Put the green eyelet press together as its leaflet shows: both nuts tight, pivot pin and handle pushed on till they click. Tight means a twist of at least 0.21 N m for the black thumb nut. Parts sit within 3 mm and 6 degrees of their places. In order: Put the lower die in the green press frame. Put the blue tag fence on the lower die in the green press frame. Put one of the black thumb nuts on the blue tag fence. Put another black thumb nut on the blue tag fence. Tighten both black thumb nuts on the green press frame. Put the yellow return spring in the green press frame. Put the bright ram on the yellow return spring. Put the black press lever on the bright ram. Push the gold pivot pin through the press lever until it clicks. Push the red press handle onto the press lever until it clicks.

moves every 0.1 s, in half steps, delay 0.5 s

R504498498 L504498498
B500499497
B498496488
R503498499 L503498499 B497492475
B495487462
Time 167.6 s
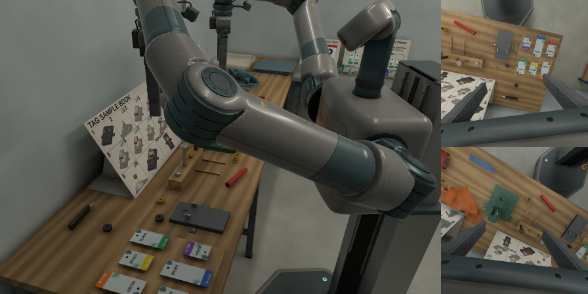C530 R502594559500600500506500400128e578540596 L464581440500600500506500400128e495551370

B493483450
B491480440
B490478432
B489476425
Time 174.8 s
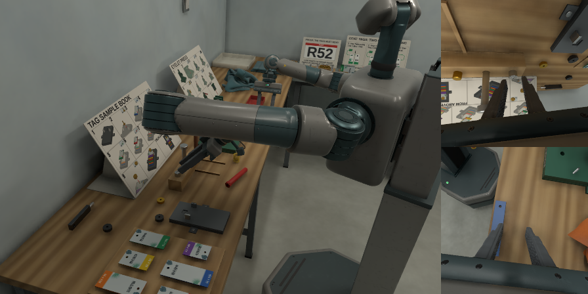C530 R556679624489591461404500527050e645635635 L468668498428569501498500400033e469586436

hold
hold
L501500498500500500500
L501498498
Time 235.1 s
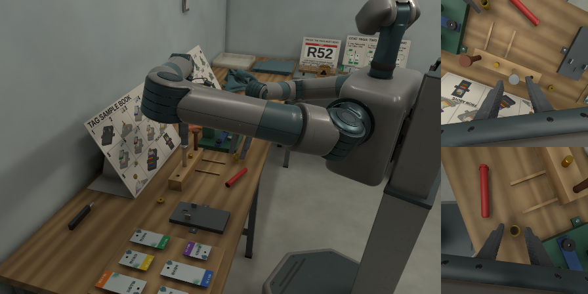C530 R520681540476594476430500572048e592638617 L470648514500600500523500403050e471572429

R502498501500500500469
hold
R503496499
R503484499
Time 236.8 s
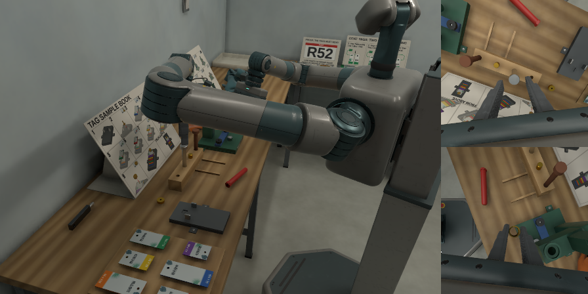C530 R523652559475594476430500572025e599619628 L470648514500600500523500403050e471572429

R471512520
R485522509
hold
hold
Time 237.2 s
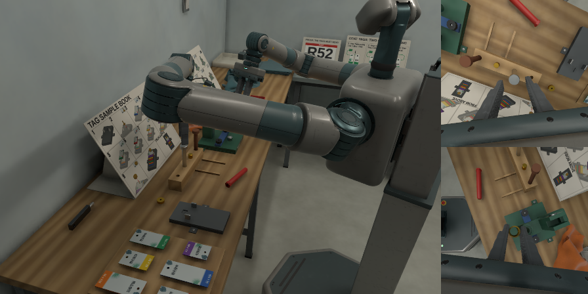C530 R518640572476594475430501572025e599611629 L470648514500600500523500403050e471572429

hold
hold
R503500499
hold
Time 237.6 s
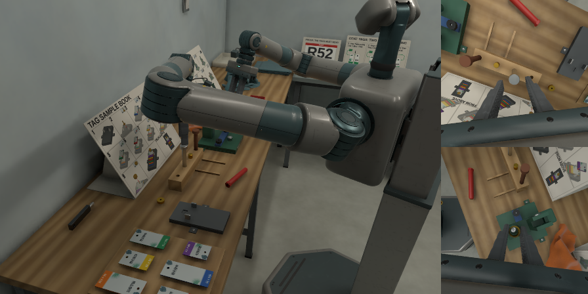C530 R514642575476594476430500572025e598612629 L470648514500600500523500403050e471572429

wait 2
R503504499
R504510498500502500500
R504516498
R503516499
hold
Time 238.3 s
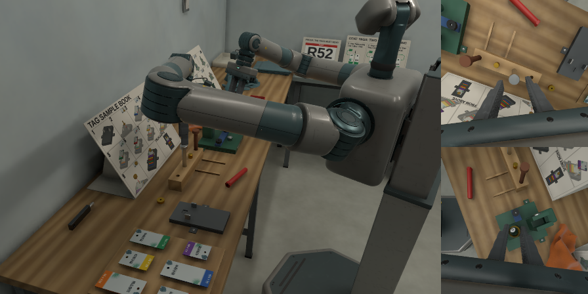C530 R514643575476594476430500572025e598612629 L470648514500600500523500403050e471572429

hold
R503500499
R503500499
hold
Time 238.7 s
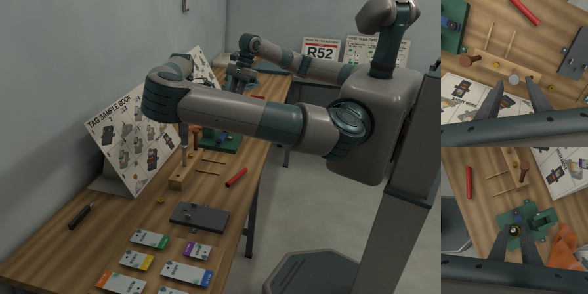C530 R514645575476594476431500572025e599614629 L470648514500600500523500403050e471572429

hold
L503506499
R503500499500500500515 L502514501
L502528501
R503496499 L500538500
R505484503 L501538498
R511470509 L501532498
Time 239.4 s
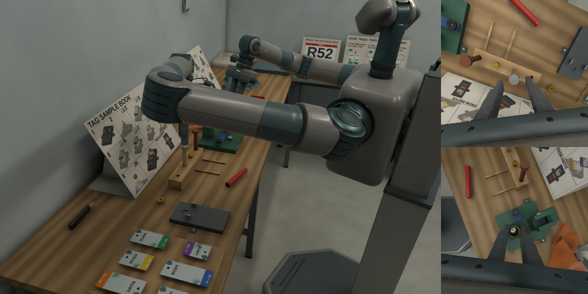C530 R514646575475594476431500572025e599614629 L470648514500600500523500403050e471573429

R521454527503498499500 L503520499
R530444550503496499500 L503510499500498500460
R542452583504492498500 L503502499500498500460
R551464610502488497500 L503496499500500500464
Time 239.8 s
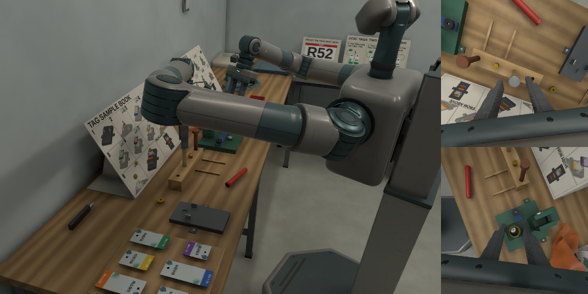C530 R514646575476594476431500572040e599614629 L470653514500600500523500403050e471575429

R556476629503486495500 L503480499
R559482639505484496500 L502458501
R558484640505484496500 L502424501e509462501
R560484641505484496500e568466524 L503396502e512452500
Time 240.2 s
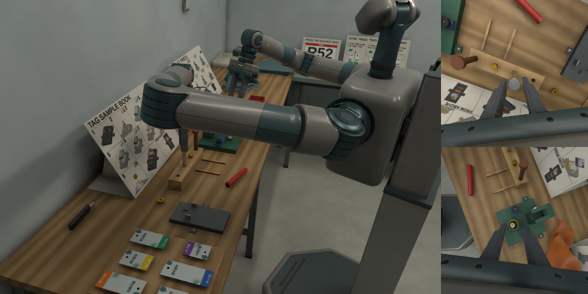C530 R517639581476594477430500571040e603610631 L470656514500600500524500403027e470577430

R560482641505486496500e564456521 L509380508e514442511
R558482638507486497500e558456517 L519380522e515442526
R550486616507488497500e542468512 L542396554500504500500e514444561
R540490591e529472506 L565414588500508500500e515446592
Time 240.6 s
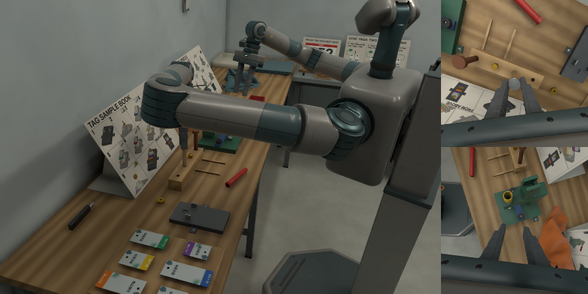C530 R526636601480595477424500566040e614607636 L470652514500600500524500403027e471575429

R526494556504494498500e517480503 L586430615500510500500e518450622
R514496530 L595436628502510501500e526452636
L599438633502510501500e532456641
L599438633502512501500e540458643
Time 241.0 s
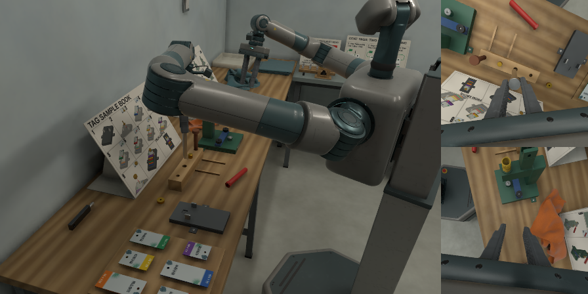C530 R534633622483596478420500559040e624601639 L472634517500600500523500403027e473566431

L600438634502512501500e549460644
L600438634502512501500e558464645
L600440631500510500500e566468643
L598440630500510500500e573474640
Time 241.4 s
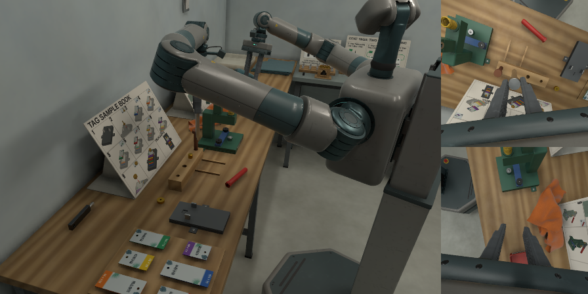C530 R537633629485596478418500557040e626599639 L485624535500600500518500402027e477558450

L592448621501510498500e575480632
L581458608503510499500
L558480574
L534500540
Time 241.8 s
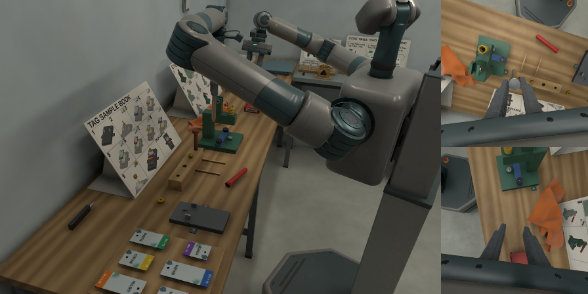C530 R537633629485597479418500557040e626599639 L500615556500600500512500401027e485551472

L513508513502502501500
L504508500
hold
hold
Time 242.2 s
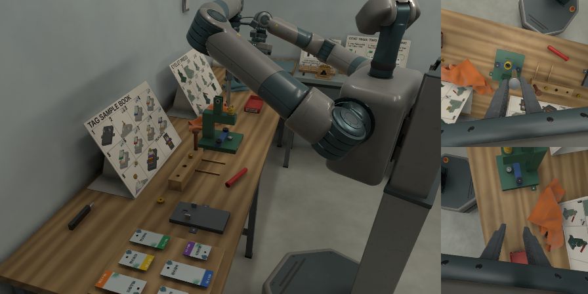C530 R537633630485597479418500557040e626599639 L513609573500600499507499400027e496548490

hold
hold
hold
hold
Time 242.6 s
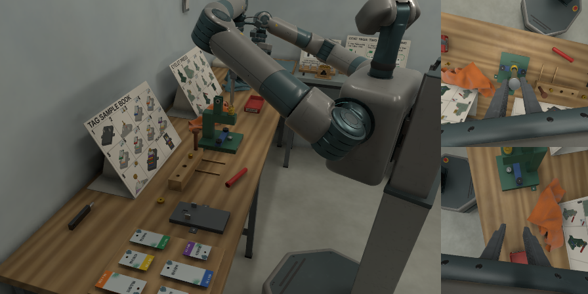C530 R537633629485597479418500557040e626599639 L514610575500600500506500400027e496549492

R500496496
R499496494 L499496494
hold
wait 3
L499504497
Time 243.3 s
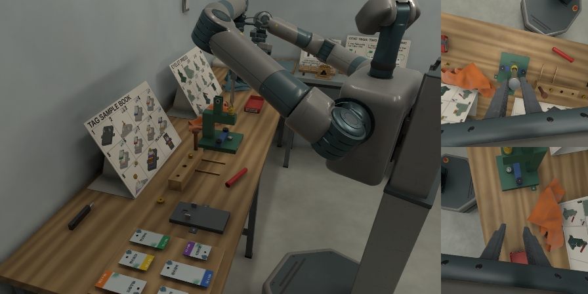C530 R537633629485597479418500557040e626599639 L514610575500600500506500400027e496549492

L498514499498500499500
L498526499
L498534499
L501540498
L502540497
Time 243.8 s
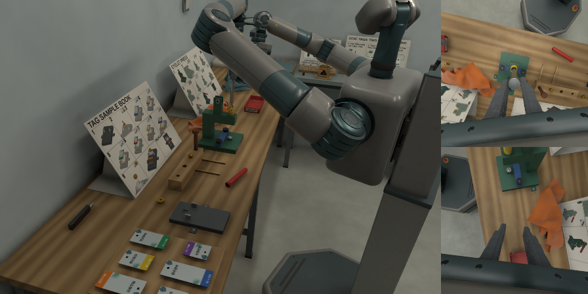C530 R537633629485597479418500557040e626599639 L514610575500600500506500400027e496549492

L502542497
L500540496
L500538496
L500532496
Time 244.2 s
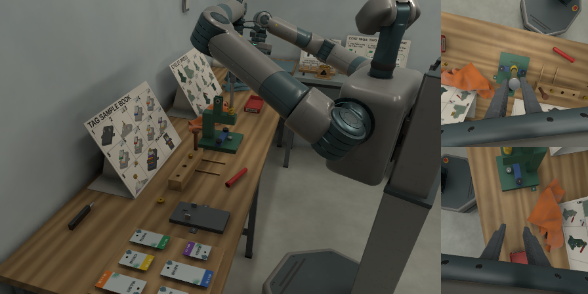C530 R537633629485597479418500557040e626599639 L514616575500600499506499400027e495552493

L501522498
hold
hold
hold
